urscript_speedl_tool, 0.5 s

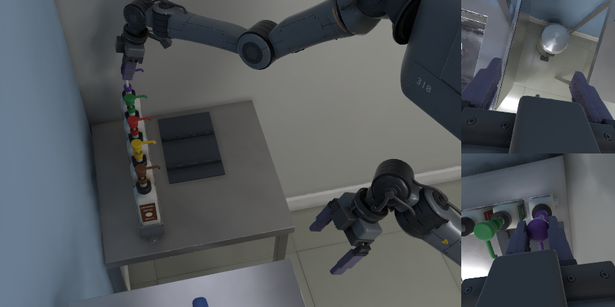R -294 1182 1246, -29 96 -7, -22 0 98, 28. L 201 1059 603, -47 87 -16, -31 0 95, 94. Base. Camera 2243, 0 78 62, 100 0 0

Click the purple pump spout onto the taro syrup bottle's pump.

speedl(in_tool([0.006, 0.006, 0.008, 0.00, 0.00, 0.00]), a=5) # right
rq_move(255) # right
speedl(in_tool([0.000, 0.000, 0.000, 0.00, 0.00, 0.00]), a=5) # left
rq_move(0) # left
set_base([0.000, 0.000, 0.000])
